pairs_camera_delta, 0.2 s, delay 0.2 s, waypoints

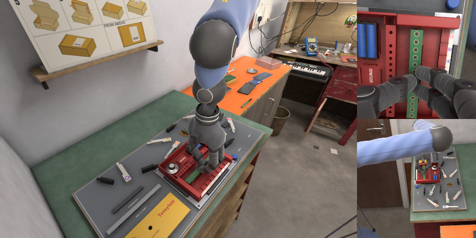R 79 140 567, 4 79 61, 74 39 -55, 0, tips 0 -11 177, 15 7 178, -15 7 178. Camera 524, -4 -80 -60

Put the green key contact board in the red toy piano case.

position x=+1 y=+5 z=+3 rotation rx=-0.4 ry=+1.1 rz=-0.2 thumb thumb_x=+0 thumb_y=+8 thumb_z=-3 index index_x=+0 index_y=-6 index_z=-2 middle middle_x=+0 middle_y=-6 middle_z=-2
